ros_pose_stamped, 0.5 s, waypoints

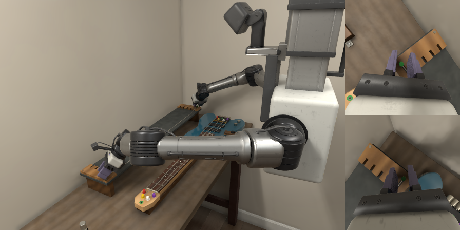R 608 -636 1004, 44 -51 -74, -76 -65 0, 26. L 695 258 1005, 52 41 -75, 62 -78 1, 26. Base. Camera 41 924 1619, 40 -83 -39, -91 -42 -4
right_pose: {position: {x: 0.6082, y: -0.6361, z: 1.0044}, orientation: {x: 0.848, y: -0.389, z: 0.327, w: 0.152}}
right_gripper: {position: 0.0260}
left_pose: {position: {x: 0.6952, y: 0.2577, z: 1.0054}, orientation: {x: -0.881, y: -0.309, z: -0.338, w: 0.115}}
left_gripper: {position: 0.0260}
base: {forward: 0.0000, left: 0.0000, turn_left: 0.000}

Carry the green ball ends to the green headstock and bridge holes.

right_pose: {position: {x: 0.6080, y: -0.6361, z: 1.0044}, orientation: {x: 0.848, y: -0.389, z: 0.327, w: 0.152}}
right_gripper: {position: 0.0016}
left_pose: {position: {x: 0.6950, y: 0.2575, z: 1.0052}, orientation: {x: -0.882, y: -0.309, z: -0.338, w: 0.115}}
left_gripper: {position: 0.0016}
base: {forward: 0.0000, left: 0.0002, turn_left: 0.000}
